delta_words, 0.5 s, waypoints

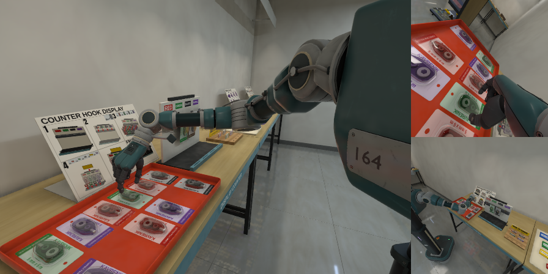R -244 344 595, -16 99 7, -42 0 -91, 32, tips 15 14 125, 15 80 125, 6 44 74, -10 40 66, -21 39 59. Base. Camera 400, 1 28 96, 100 -2 0

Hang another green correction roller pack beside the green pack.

R down 35 near 1 tipaway 0t500500500i500500500m500500500r500500499l500500500 B500500500
